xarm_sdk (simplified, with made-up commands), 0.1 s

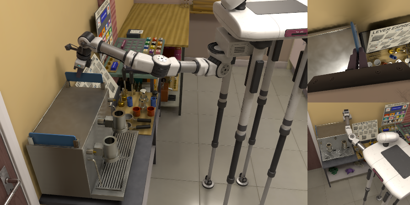R 969 -48 429, 30 -22 -93, -26 -96 14, 4. Base. Camera 779 1365 1211, -12 -81 -57, -99 14 0
arm.set_servo_cartesian([969.2, -48.1, 429.0, 171.4, -20.2, -12.0])
arm.set_gripper_position(30)
base.move(0.0, 0.0, 0.0)

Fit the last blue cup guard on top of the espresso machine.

arm.set_servo_cartesian([971.2, -44.0, 421.4, 173.0, -19.5, -12.5])
arm.set_gripper_position(0)
base.move(0.0, 0.1, 0.0)
